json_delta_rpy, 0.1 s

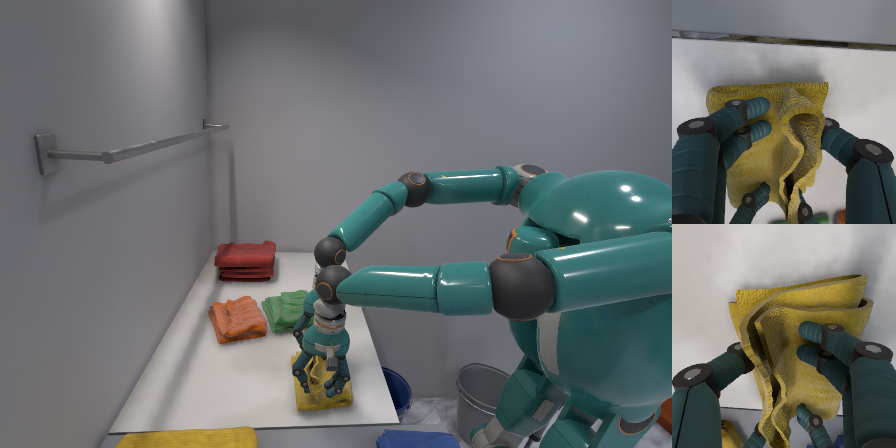R 604 -44 820, 10 14 -99, -100 0 -10, 26, tips 0 -23 145, 12 21 147, -12 19 147. L 605 79 822, 7 -6 -100, 100 0 7, 25, tips 0 22 146, 12 -20 147, -12 -19 147. Base. Camera 676 698 1356, -13 -95 -29, -99 11 6

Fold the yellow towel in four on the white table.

{"right": {"position": {"x": 2.0, "y": -0.3, "z": -0.1}, "grip": 0.50, "index": {"index_x": 0.0, "index_y": 2.1, "index_z": 0.0}, "middle": {"middle_x": 0.0, "middle_y": 1.1, "middle_z": 0.1}}, "left": {"position": {"x": 2.2, "y": 0.0, "z": 0.3}, "grip": 0.50, "index": {"index_x": 0.0, "index_y": -2.3, "index_z": -0.1}}}
